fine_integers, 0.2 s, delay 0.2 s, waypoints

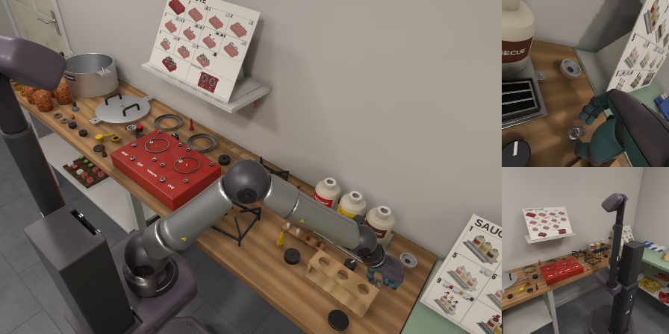R 503 -491 40, 0 0 -100, 64 -77 0, 32, tips 15 23 124, 23 70 126, 6 70 125, -10 41 66, -21 39 60. Base. Camera -200 -519 942, 60 46 -65, 64 -77 5
50288,-49077,4024,-29523,-10722,-20,3190,1482,2312,12437,2334,6996,12587,643,7006,12546,-978,4053,6601,-2094,3881,5960,0,0,0

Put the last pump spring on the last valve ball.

50296,-49085,3520,-29525,-10789,-33,1375,1494,3143,12439,2338,5739,12548,641,6057,12551,-983,4056,6620,-2061,3879,5953,-5,-30,0
